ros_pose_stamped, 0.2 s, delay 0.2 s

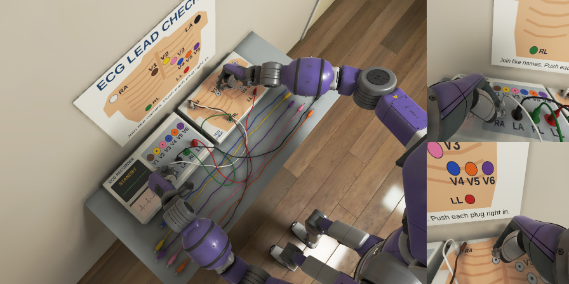R 719 -146 84, 22 53 -82, 93 -38 0, 0, tips 15 41 124, 18 53 126, 6 43 68, -10 42 60. L 651 197 70, 24 -56 -79, -93 -38 -1, 0, tips 18 -37 124, 17 -57 125, 6 -45 62, -10 -43 56. Base. Camera 401 243 1054, 20 -21 -96, -75 -66 -1
right_pose: {position: {x: 0.7190, y: -0.1460, z: 0.0840}, orientation: {x: -0.791, y: -0.532, z: -0.251, w: 0.168}}
right_gripper: {position: 0.0000}
right_thumb: {thumb_x: 0.0151, thumb_y: 0.0415, thumb_z: 0.1236}
right_index: {index_x: 0.0176, index_y: 0.0530, index_z: 0.1258}
right_middle: {middle_x: 0.0065, middle_y: 0.0434, middle_z: 0.0684}
right_ring: {ring_x: -0.0101, ring_y: 0.0417, ring_z: 0.0603}
left_pose: {position: {x: 0.6514, y: 0.1975, z: 0.0703}, orientation: {x: 0.784, y: -0.530, z: 0.273, w: 0.175}}
left_gripper: {position: 0.0000}
left_thumb: {thumb_x: 0.0184, thumb_y: -0.0372, thumb_z: 0.1240}
left_index: {index_x: 0.0168, index_y: -0.0571, index_z: 0.1250}
left_middle: {middle_x: 0.0061, middle_y: -0.0453, middle_z: 0.0623}
left_ring: {ring_x: -0.0099, ring_y: -0.0430, ring_z: 0.0559}
base: {forward: 0.0000, left: 0.0000, turn_left: 0.000}

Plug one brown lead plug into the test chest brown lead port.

right_pose: {position: {x: 0.7204, y: -0.1460, z: 0.0837}, orientation: {x: -0.791, y: -0.532, z: -0.251, w: 0.168}}
right_thumb: {thumb_x: 0.0151, thumb_y: 0.0451, thumb_z: 0.1224}
right_index: {index_x: 0.0179, index_y: 0.0499, index_z: 0.1248}
right_middle: {middle_x: 0.0065, middle_y: 0.0434, middle_z: 0.0685}
right_ring: {ring_x: -0.0101, ring_y: 0.0417, ring_z: 0.0604}
left_pose: {position: {x: 0.6490, y: 0.1964, z: 0.0557}, orientation: {x: 0.786, y: -0.530, z: 0.264, w: 0.178}}
left_thumb: {thumb_x: 0.0172, thumb_y: -0.0650, thumb_z: 0.1110}
left_index: {index_x: 0.0210, index_y: -0.0299, index_z: 0.1118}
left_middle: {middle_x: 0.0061, middle_y: -0.0453, middle_z: 0.0621}
left_ring: {ring_x: -0.0099, ring_y: -0.0431, ring_z: 0.0560}
base: {forward: 0.0001, left: 0.0000, turn_left: 0.000}
